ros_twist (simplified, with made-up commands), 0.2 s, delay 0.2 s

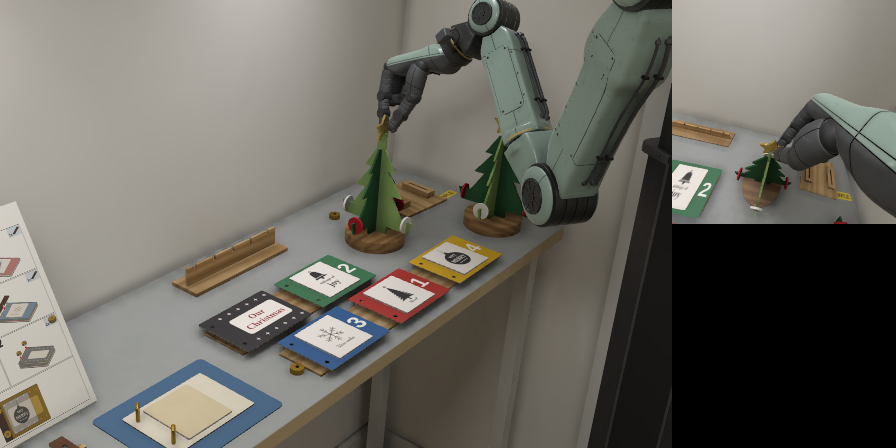R 195 -496 238, 36 10 -93, 32 -95 2, 0, tips 20 47 149, 22 65 150, 8 55 76, -14 52 67. Camera 979 1017 862, -37 -82 -44, -92 39 5

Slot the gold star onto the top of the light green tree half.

twist: {linear: {x: 0.000, y: -0.001, z: -0.020}, angular: {x: 0.00, y: 0.00, z: 0.00}}
gripper: {position: 0.000}
thumb: {thumb_x: 0.000, thumb_y: 0.000, thumb_z: 0.000}
index: {index_x: 0.000, index_y: 0.000, index_z: 0.000}
middle: {middle_x: 0.000, middle_y: 0.000, middle_z: 0.000}
ring: {ring_x: 0.000, ring_y: 0.000, ring_z: 0.000}
